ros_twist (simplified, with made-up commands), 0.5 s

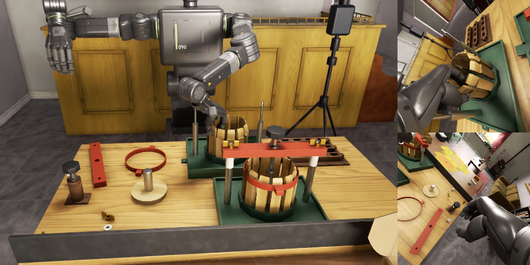R 412 -436 376, 0 0 -100, 97 25 0, 30, tips 15 24 124, 21 69 125, 4 69 125, -12 70 122, -28 72 109. L 460 57 148, -21 -6 -98, 48 -88 -5, 19, tips 14 -30 125, 24 -64 126, 7 -64 126, -10 -41 61, -22 -40 56. Base. Camera 1473 -76 674, -88 7 -46, 7 100 0

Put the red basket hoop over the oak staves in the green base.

right_twist: {linear: {x: 0.000, y: 0.000, z: 0.000}, angular: {x: 0.00, y: 0.00, z: 0.00}}
right_gripper: {position: 0.030}
right_thumb: {thumb_x: 0.000, thumb_y: 0.000, thumb_z: 0.000}
right_index: {index_x: 0.000, index_y: 0.000, index_z: 0.000}
right_middle: {middle_x: 0.000, middle_y: 0.000, middle_z: 0.000}
right_ring: {ring_x: 0.000, ring_y: 0.000, ring_z: 0.000}
right_little: {little_x: 0.000, little_y: 0.000, little_z: 0.000}
left_twist: {linear: {x: 0.001, y: 0.000, z: 0.039}, angular: {x: 0.00, y: 0.00, z: 0.00}}
left_gripper: {position: 0.019}
left_thumb: {thumb_x: 0.000, thumb_y: 0.000, thumb_z: 0.000}
left_index: {index_x: 0.000, index_y: 0.000, index_z: 0.000}
left_middle: {middle_x: 0.000, middle_y: 0.000, middle_z: 0.000}
left_ring: {ring_x: 0.000, ring_y: 0.002, ring_z: 0.007}
left_little: {little_x: 0.002, little_y: 0.002, little_z: 0.009}
cmd_vel: {linear: {x: 0.000, y: 0.000}, angular: {z: 0.000}}
